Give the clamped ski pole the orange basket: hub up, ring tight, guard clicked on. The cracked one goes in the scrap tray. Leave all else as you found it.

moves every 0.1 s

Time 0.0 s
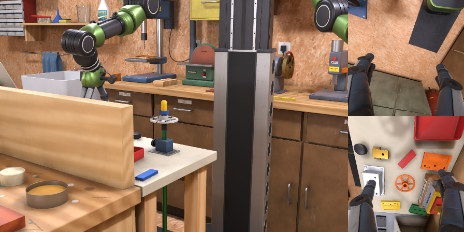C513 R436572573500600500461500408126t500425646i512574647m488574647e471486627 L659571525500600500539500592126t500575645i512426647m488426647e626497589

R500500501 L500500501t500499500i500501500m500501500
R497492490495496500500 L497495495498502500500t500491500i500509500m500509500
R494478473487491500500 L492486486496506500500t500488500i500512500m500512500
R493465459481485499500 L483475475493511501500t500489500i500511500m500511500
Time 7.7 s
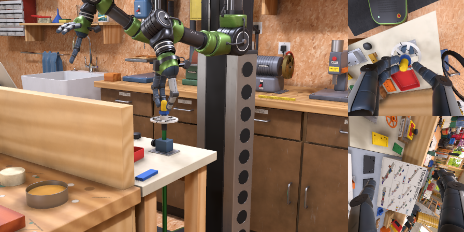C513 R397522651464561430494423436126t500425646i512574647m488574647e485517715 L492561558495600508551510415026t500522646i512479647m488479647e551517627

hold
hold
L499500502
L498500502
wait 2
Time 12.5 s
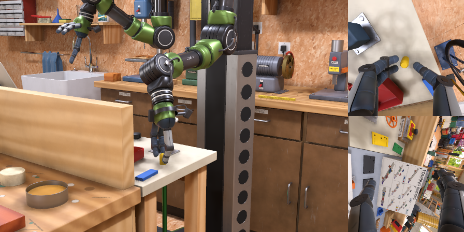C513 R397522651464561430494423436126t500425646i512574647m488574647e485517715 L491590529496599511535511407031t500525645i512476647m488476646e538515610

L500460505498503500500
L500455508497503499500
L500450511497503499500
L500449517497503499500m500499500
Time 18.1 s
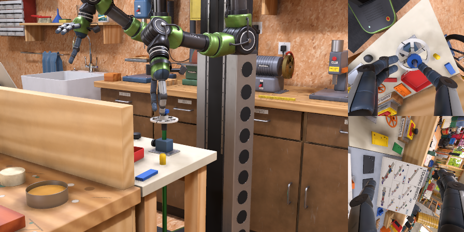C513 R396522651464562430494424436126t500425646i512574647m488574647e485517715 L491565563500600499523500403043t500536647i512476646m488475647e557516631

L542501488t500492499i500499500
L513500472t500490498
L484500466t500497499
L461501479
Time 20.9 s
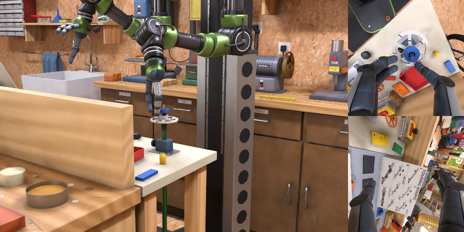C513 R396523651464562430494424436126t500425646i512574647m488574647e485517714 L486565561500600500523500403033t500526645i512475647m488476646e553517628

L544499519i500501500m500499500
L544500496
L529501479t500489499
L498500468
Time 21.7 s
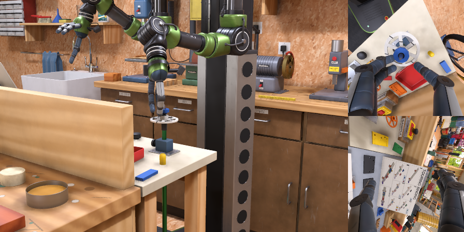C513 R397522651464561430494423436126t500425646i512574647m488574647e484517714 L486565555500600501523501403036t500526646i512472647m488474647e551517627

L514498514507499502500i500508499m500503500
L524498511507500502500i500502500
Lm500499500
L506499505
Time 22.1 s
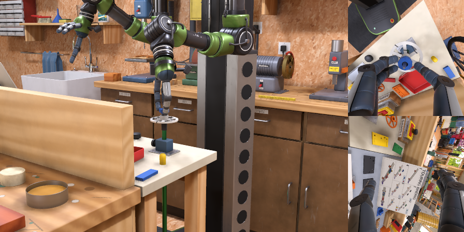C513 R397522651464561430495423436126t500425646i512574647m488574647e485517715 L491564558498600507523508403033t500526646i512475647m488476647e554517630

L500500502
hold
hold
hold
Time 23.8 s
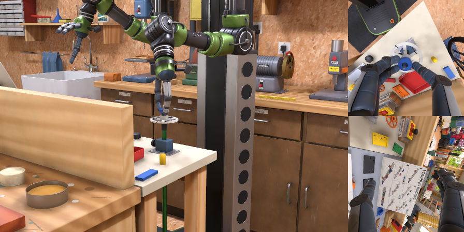C513 R397522651464561430494423436126t500425646i512574647m488574647e485517715 L492564558498600508523508403024t500521646i512480647m488480647e554517630

Lt500499500m500502500
Lt500485494i500514495m500511496
L500501502t500474486i500524491m500521491
L500499502t500471485i500525490m500523490
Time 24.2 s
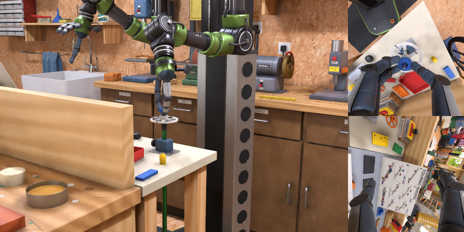C513 R397522651464561430494423436126t500425646i512574647m488574647e485517715 L492564558498600508523508403019t500518645i512481646m488482646e554517630

L500497502i500525490
L500496502t500474487m500523490
L500497502i500526489
Lt500473486m500524490
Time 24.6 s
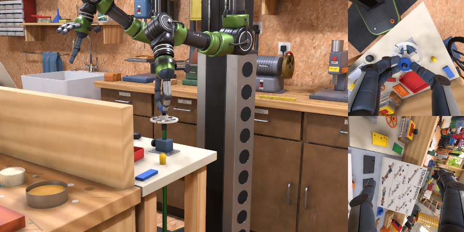C513 R397522651464561430494423436126t500425646i512574647m488574647e485517715 L492563558498600508523508403018t500517644i512481646m488482646e554517630

hold
Lt500472485i500527488m500525489
Lt500471484i500528487m500525488
Lm500526488
Lt500470483i500529487
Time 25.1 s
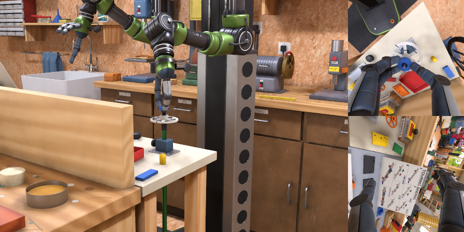C513 R397522651464561430494423436126t500425646i512574647m488574647e485517715 L492563558498600508523508403018t500517644i512481646m488482646e554517630

Lm500527487
Lt500469482i500530486m500528487
L500500502i500531486m500528486
Lt500468481i500531485m500529486
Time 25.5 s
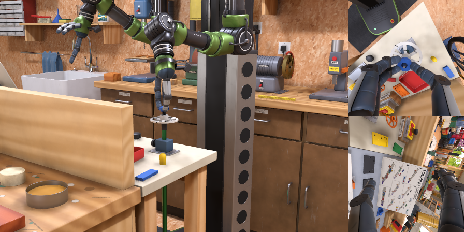C513 R397522651464561430494423436126t500425646i512574647m488574647e485517715 L492563558498600508523508403018t500516644i512481646m488482646e554517630

hold
Lt500467480i500532485m500530485
Lt500466479i500533484m500531484
hold
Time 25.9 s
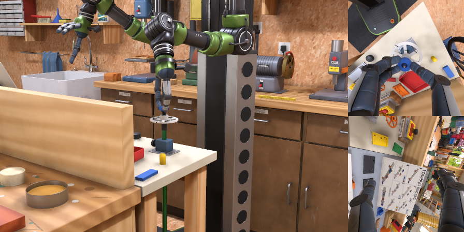C513 R397522651464561430494423436126t500425646i512574647m488574647e485517715 L492563558498600508523508403017t500516644i512481646m488482646e554517630

hold
L500496502
L500491502
L500482502
L498476505
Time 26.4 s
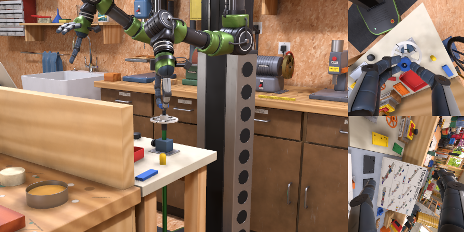C513 R397522651464561430494423436126t500425646i512574647m488574647e485517715 L492560558498600508523508403017t500516644i512481646m488482646e554517630

L490474518500504500500
L480478534500508500500
L473494546500512500500
L471513550500513500500
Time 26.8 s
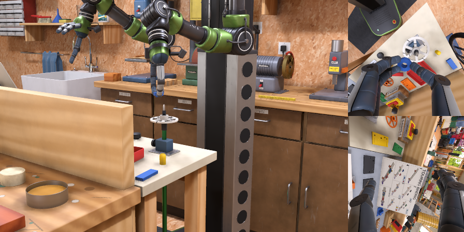C513 R397522651464561430494423436126t500425646i512574647m488574647e485517714 L487553565499600507518507402017t500516644i512481646m488482646e554517629

L474534546501513500500
L478548539501513500500i500533483m500532483
L484558529501513500500
L488563521501513501500
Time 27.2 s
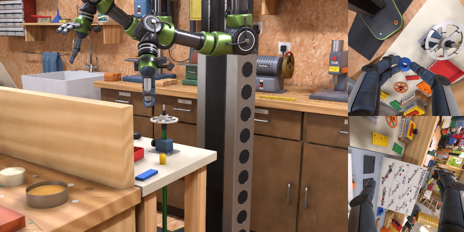C513 R397522651464561430494423436126t500425646i512574647m488574647e485517715 L478566580501600508500508400017t500516644i512481646m488482646e557516629

L493566514500513501500
L496565510500513501500
L499556506500509501500
L500543504
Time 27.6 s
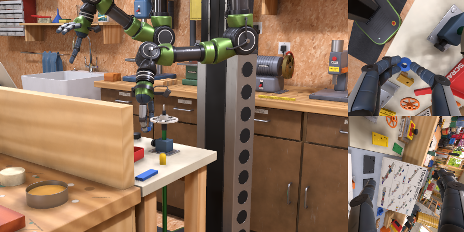C513 R397522651464561430494423436126t500425646i512574647m488574647e485517715 L476585583502600508487508401017t500516644i512481646m488482646e558516629

L500528502
L500516502
hold
L500503502500500500500
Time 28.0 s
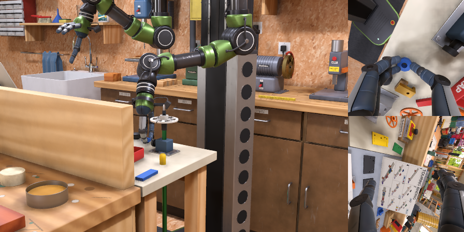C513 R397522651464561430494423436126t500425646i512574647m488574647e485517715 L476594583501600508485508401017t500516644i512481646m488482646e557517628

hold
hold
L501500502t500474486i500526488m500525488
L501499502t500491496i500509497m500509497
Lt500501500i500499500m500499500
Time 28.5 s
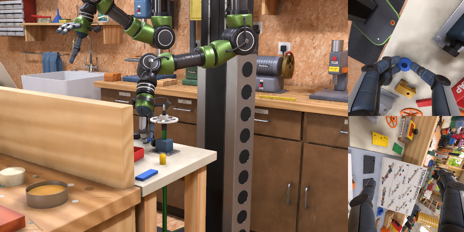C513 R397522651464561430494423436126t500425646i512574647m488574647e485517715 L476594583501600508485508402018t500517644i512481646m488482646e557517628

L500498502t500501500i500498500m500498500
L500493502t500502500i500497500m500497500
L500485502500499500500t500503500i500497500m500496500
L500472501500495500500t500510501i500492500m500491500
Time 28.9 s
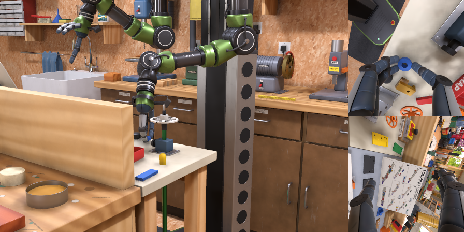C513 R397522651464561430494423436126t500425646i512574647m488574647e485517715 L476592584501600508485508401025t500520644i512478647m488479646e557517629

L501460500499490500500t500510501
L503448497499486500500i500495500m500494500
L505442494499484500500
L508440489500483499500
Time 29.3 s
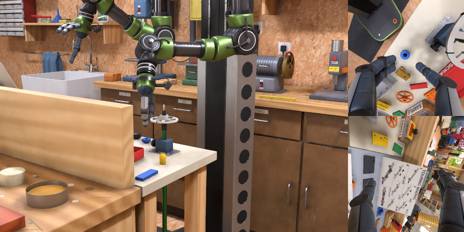C513 R397522651464561430494423436126t500425646i512574647m488574647e485517715 L477576582499600507499507400041t500530645i512471647m488471646e558516629

L511441484500483499500
L516446476500483499500
L521453468499484499500
L527467460499484499500
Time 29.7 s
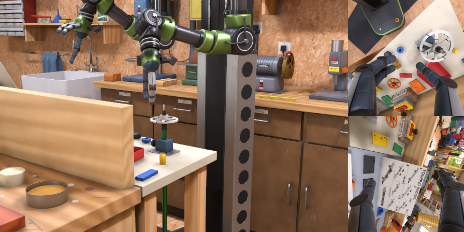C513 R397522651464561430494423436126t500425646i512574647m488574647e485517715 L481557574498600507519507402042t500530645i512471647m488471646e555517629

L530482456499484499500
L526499461499483499500
L520512471499484499500
L511519484499489499500
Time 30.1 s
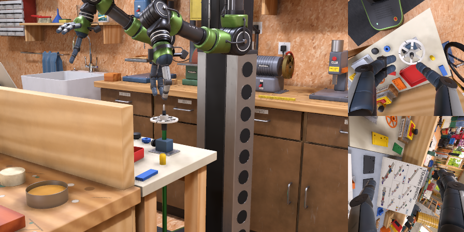C513 R397522651464561430494423436126t500425646i512574647m488574647e485517715 L490553562498600506535507407042t500530645i512471647m488471646e552517628

L505519494
L501513500
hold
hold
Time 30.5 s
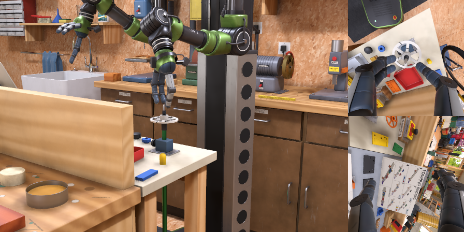C513 R397522651464561430494423436126t500425646i512574647m488574647e485517715 L491559559498600506542506409042t500530645i512471647m488471646e552517628

hold
hold
L501513502t500496500i500505500m500505500
L501524502
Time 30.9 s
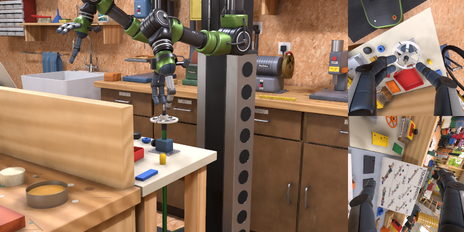C513 R397522651464561430494423436126t500425646i512574647m488574647e485517715 L492561559498600506542506409039t500529645i512473647m488473646e552517628

L501528502i500505500
L500524502t500496500i500505500m500505500
L500516502t500496500i500505500m500505500
L500509502i500505500
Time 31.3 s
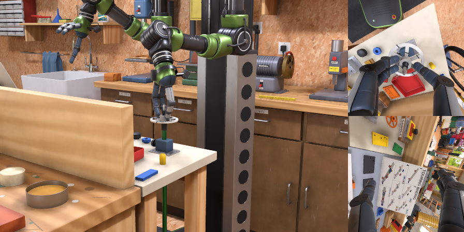C513 R397522651464561430494423436126t500425646i512574647m488574647e485517715 L492568559498600506542506409028t500524645i512479647m488478646e553517629

Lt500496500i500505500m500505500
Lt500496500i500505500m500505500
Li500505500
Lt500496500i500505500m500505500
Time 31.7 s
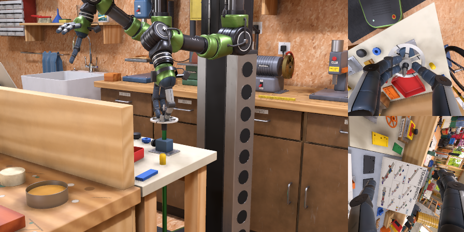C513 R397522651464561430494423436126t500425646i512574647m488574647e485517715 L492569559498600506542506409020t500520645i512483647m488483646e553517629

Lt500496500i500505500m500505500
L500499502t500501500i500500499m500505500
L500494501t500486495i500512495m500510496
L500485501t500472485i500524489m500521490
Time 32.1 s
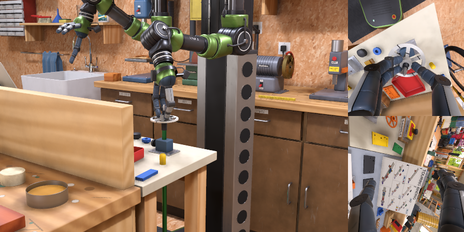C513 R397522651464561430494423436126t500425646i512574647m488574647e485517715 L492568559498600506542506409015t500518645i512485646m488486647e553517629

L500468501t500468482i500526487m500524487
L498455500t500474486i500523489m500520490
L487458494500503500500t500474487i500524489m500521490
L474473486500506500500t500471484i500527487m500524488
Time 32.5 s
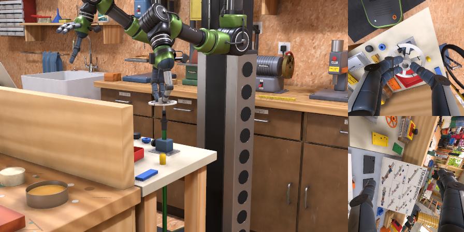C513 R397522651464561430494423436126t500425646i512574647m488574647e485517715 L489555557498600505540506409013t500516644i512486646m488487646e551517627

L462494479501508500500t500468481i500530485m500527486
L457512475501509500500t500472485i500526487m500523488
L457523474501509500500t500475487i500524489m500521490
L458530475500510501500t500471484i500527487m500524488
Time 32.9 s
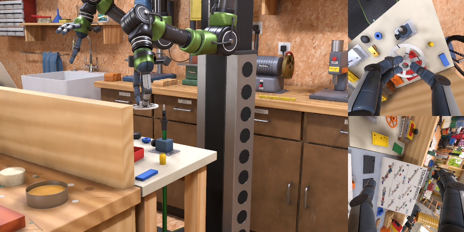C513 R397522651464561430494423436126t500425646i512574647m488574647e485517714 L475558548499600507530507405013t500516644i512486646m488487646e539516618

L460533476500510501500t500468481i500530485m500527486
L462537478500509501500t500465478i500533482m500530483
L465540480500509501500
L469542482500509501500
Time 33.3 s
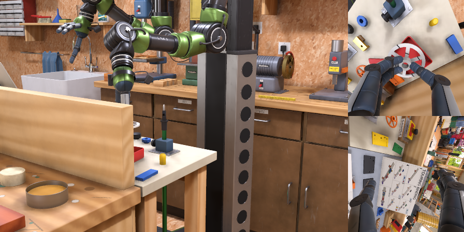C513 R397522651464561430494423436126t500425646i512574647m488574647e485517715 L462571540500600508519508402013t500516644i512486646m488487646e529513610

L476539487500509501500
L485533492499509501500
L493524498
L498514501499504501500
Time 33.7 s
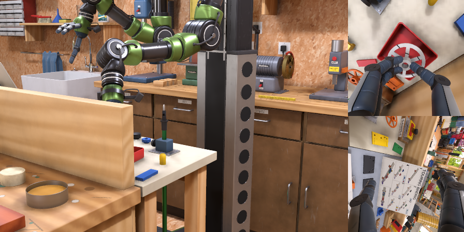C513 R397522651464561430494423436126t500425646i512574647m488574647e485517715 L457581536500600508511508401013t500516644i512486646m488487646e523511605

L500507502t500467481i500531484m500528485
Lt500472485i500527487m500524488
Lt500475488i500524489m500521490
hold
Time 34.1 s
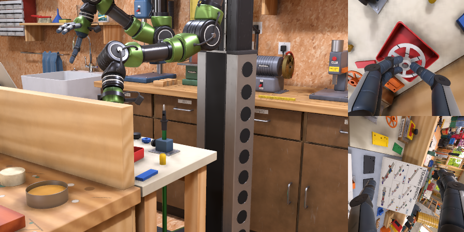C513 R397522651464561430494423436126t500425646i512574647m488574647e485517715 L457583536500600508509508401013t500516644i512486646m488487646e523511605

hold
L502511503500500501500
L504521504501500502500
L504527504
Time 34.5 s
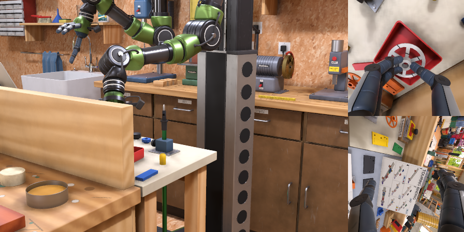C513 R397522651464561430494423436126t500425646i512574647m488574647e485517715 L457587537498600509509509401013t500516644i512486646m488487646e523511605

L502525503
L501518502
L501511502
L500505502
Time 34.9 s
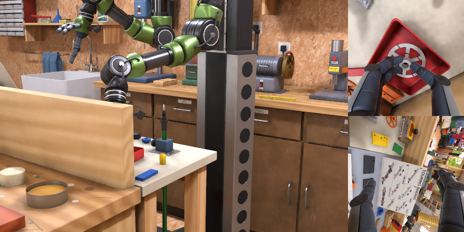C513 R397522651464561430494423436126t500425646i512574647m488574647e485517715 L458593537498600509509509401013t500516644i512486646m488487646e522511604

hold
Lt500473486i500526488m500523488
L501501502
Lt500471485i500527487m500524488
Lt500468481i500530484m500527485
Lt500483493i500516494m500514494
L501500502t500501500i500501500m500501500
Lt500502500i500499500m500499500
Lt500503500i500497500m500497500
